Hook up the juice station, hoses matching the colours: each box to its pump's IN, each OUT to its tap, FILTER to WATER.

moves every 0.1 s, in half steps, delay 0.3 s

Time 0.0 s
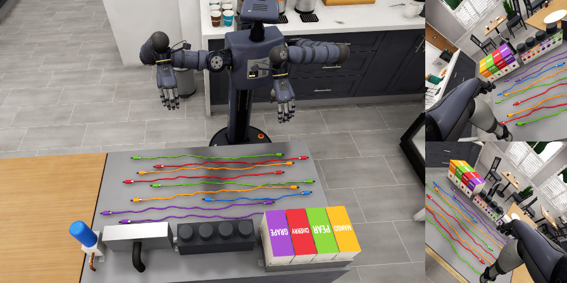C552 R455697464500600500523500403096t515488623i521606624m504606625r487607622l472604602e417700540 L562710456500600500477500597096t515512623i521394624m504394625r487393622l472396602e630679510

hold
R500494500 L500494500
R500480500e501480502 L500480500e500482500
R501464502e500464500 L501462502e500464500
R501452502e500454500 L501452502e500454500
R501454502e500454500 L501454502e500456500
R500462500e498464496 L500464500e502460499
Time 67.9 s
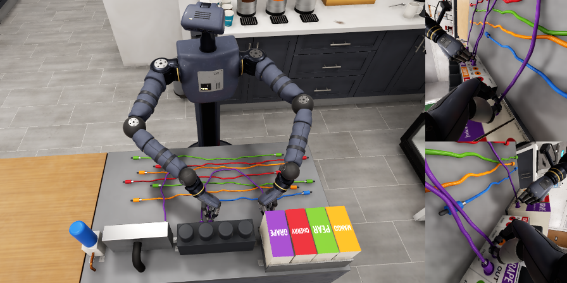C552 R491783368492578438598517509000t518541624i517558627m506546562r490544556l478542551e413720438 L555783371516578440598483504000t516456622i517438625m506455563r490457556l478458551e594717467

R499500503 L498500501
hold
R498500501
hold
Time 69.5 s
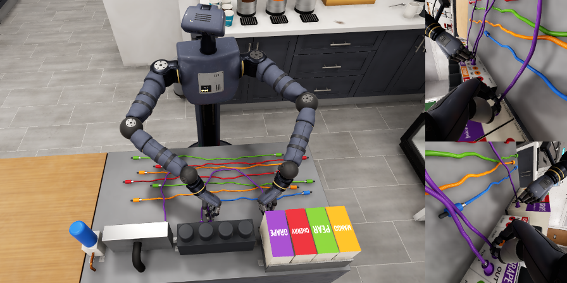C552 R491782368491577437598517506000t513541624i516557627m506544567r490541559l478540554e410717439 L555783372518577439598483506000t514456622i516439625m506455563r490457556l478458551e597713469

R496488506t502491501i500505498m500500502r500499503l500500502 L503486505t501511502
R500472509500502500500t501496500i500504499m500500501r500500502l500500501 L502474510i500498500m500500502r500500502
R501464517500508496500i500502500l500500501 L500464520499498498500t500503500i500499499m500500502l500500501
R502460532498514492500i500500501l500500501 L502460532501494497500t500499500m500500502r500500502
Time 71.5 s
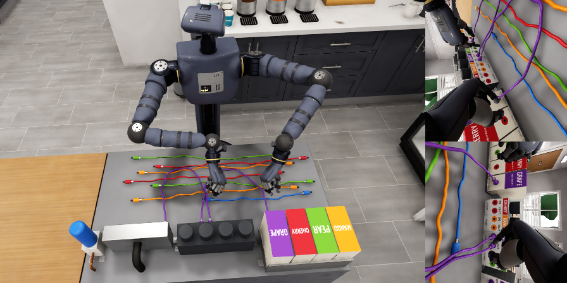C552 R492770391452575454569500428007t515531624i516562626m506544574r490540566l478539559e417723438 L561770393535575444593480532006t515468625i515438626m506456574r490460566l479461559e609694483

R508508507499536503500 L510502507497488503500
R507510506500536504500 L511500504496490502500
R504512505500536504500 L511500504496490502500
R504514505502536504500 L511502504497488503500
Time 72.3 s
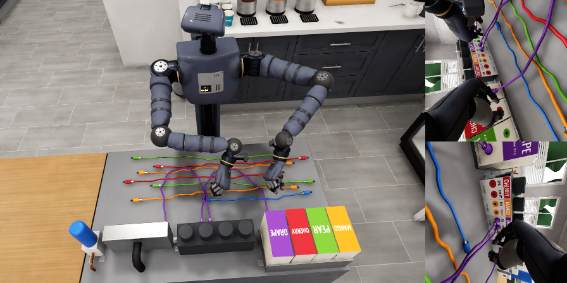C552 R494774395432572486522502402007t515531624i516562626m506544574r490540566l478539559e440729437 L566770395542574447587485548006t515468625i515438626m506456574r490460566l479461559e613699487

R500540500499520503500 L505502502497494503500
R500536500494512501500 L504500500497496503500
R501524502493504499500
R500510500496500500500
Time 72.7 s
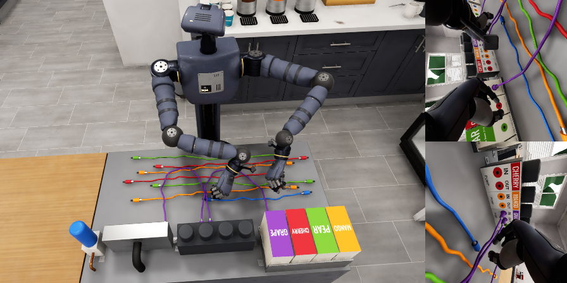C552 R494781396429571504498504400007t515531624i516562626m506544574r490540566l478539559e451732440 L568770396543574448583490554006t515468625i515438626m506456574r490460566l479461559e615702490

hold
R500500500
hold
hold
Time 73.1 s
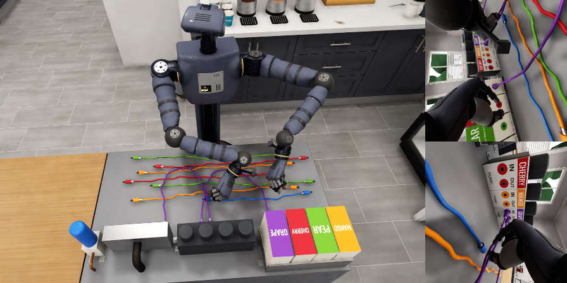C552 R494785396429571503495500400007t515531624i516562626m506544574r490540566l478539559e454735441 L568770396543574448583491555006t515468625i515438626m506456574r490460566l479461559e616703490

hold
R500498500
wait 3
R502512499
R502526499
R500536500
R500538500500498500500
R499530498
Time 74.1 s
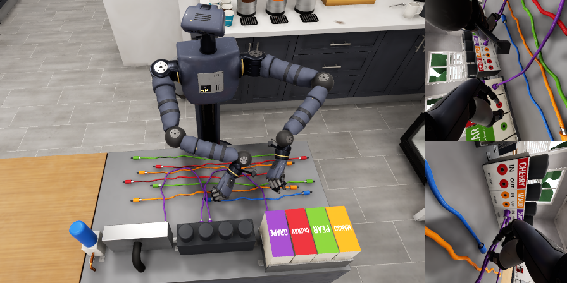C552 R495786396429571503495500400007t515531624i516562626m506544574r490540566l478539559e454736442 L568770396543574448583491555006t515468625i515438626m506456574r490460566l479461559e616703490

R497520499
R497510499
hold
hold
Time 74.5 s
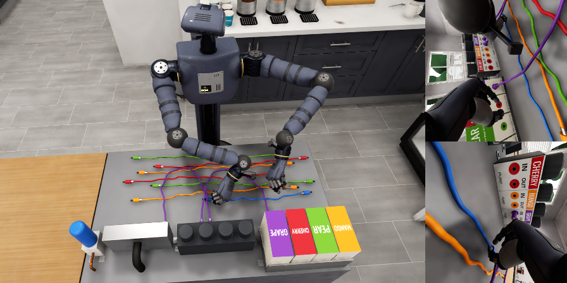C552 R495794396429571503496500400007t515531624i516562626m506544574r490540566l478539559e455739443 L568770396543574448583491555006t515468625i515438626m506456574r490460566l479461559e616703490

hold
Rt499503501i500494500
hold
R500498500t500504500i501494500
Rt501506500i501494500
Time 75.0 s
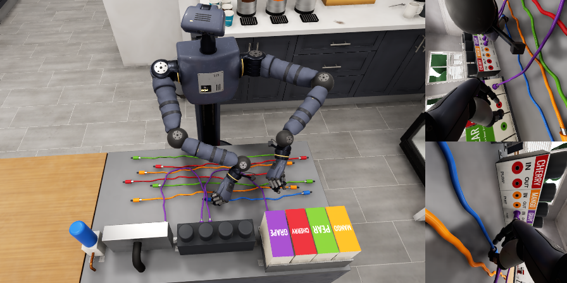C552 R494795396429571503496500400007t515531624i516562626m506544574r490540566l478539559e455740444 L568770396543574448583491555006t515468625i515438626m506456574r490460566l479461559e616703490

Rt500506500
Rt501511496i502488495
Rt504534484i507465482m500500497r500500497l501500498
R498500501t508550468i512450464
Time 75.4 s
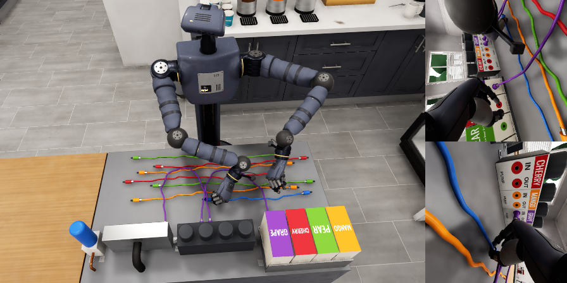C552 R494795396429571503496500400000t515535625i516556627m506544574r490540566l478539559e455740444 L568770396543574448583491555006t515468625i515438626m506456574r490460566l479461559e616703490

Rt509552463i513447458m500500497r500500497l501501497
Rm500500497r500500497
Rm500500497r500500497l501501498
Rt509547465m500500497r500500497l500500498
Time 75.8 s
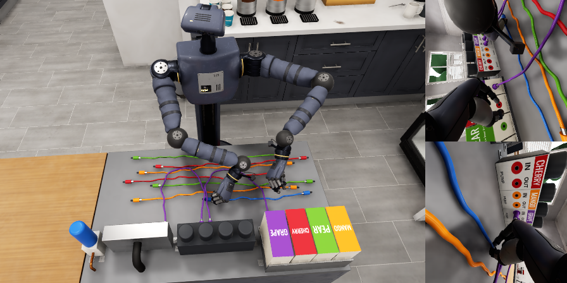C552 R494795396429571503496500400000t515538624i516555626m506544571r490540564l479539557e455740443 L568770396543574448583491555006t515468625i515438626m506456574r490460566l479461559e616703490

R507498501i514441456m500500497r500500497l500500498
R520494500
R532482498502500499500t509544467m500500497r500501497l500501498
R539464498504500500500
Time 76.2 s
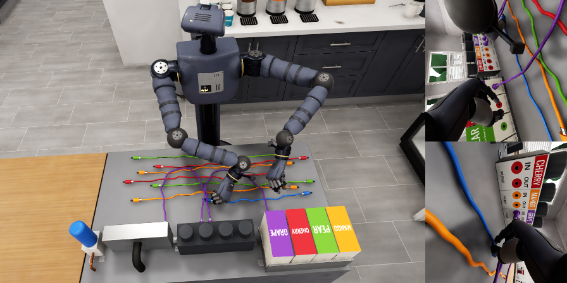C552 R494795396429571503496500400000t514545622i515561627m506544568r490540560l479540554e455740443 L568770396543574448583491555006t515468625i515438626m506456574r490460566l479461559e616703490

R530462499506500499500
R515480500i515440455m500501498r500501499l500501499
hold
hold
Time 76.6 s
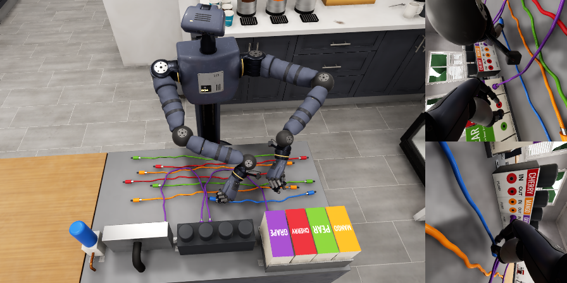C552 R501790395429571505496502400000t514546622i515562628m507544565r490541557l478541552e461738444 L568770396543574448583491555006t515468625i515438626m506456574r490460566l479461559e616703490

Rr499501499l500500499
hold
R498496501501500502500t509542469i515440458r500501499
R493476499510498508500t509540472i514441461
R486454498518498516500t508538473i513443462e509466491
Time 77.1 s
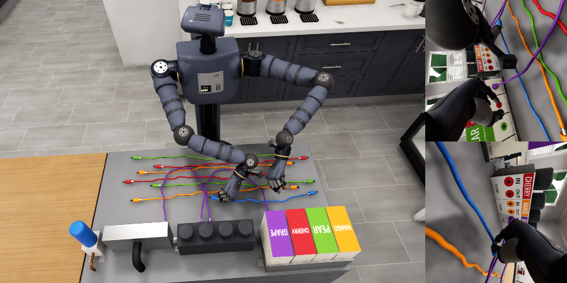C552 R502788395430571505496504400000t514546622i515563628m507545563r490542556l478542551e463736445 L568770396543574448583491555006t515468625i515438626m506456574r490460566l479461559e616703490

R462448498514496520500t508537475i513443464e483466482
R438452500503494521500t508536476i513443465e446474474 L498500501
R415464497495492513500i512444466e411474469 L491500500500496500500
R403476496491492504500e398472470 L480498500500490500500
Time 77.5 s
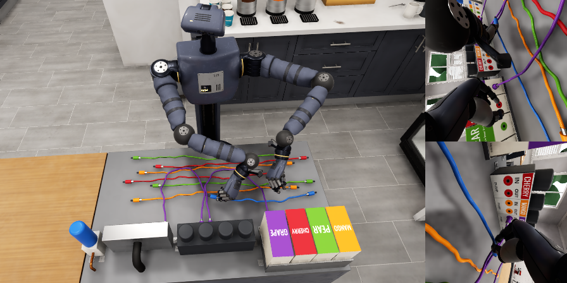C552 R500783395425566509496510401000t514547622i515563628m507545563r490543556l478542551e464733444 L568770396543574448583491555006t515468625i515438626m506456574r490460566l479461559e616703490

R399484496489490501500t507536476e387476480 L472498502498484501500
R401488495491488500500t507535477i512445467e389484489 L467500504498478501500
R403492494493486499500e389484498 L460500503498472501500
R403494494494486501500e391482506 L455500503496468500500
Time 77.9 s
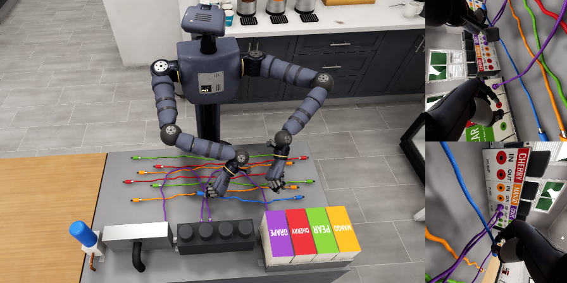C552 R484775394419559504501508400000t514546622i515563628m507545563r490543556l478542551e447727437 L567770396544574449581491558006t515468625i515438626m506456574r490460566l479461559e615704489

R400496493496484500500e390482515 L451502503496466500500
R400496493497482499500e384478525 L450502501496466500500
R400496493499480498500 L450504501496466500500
R403498494500478500500 L451504503497466499500
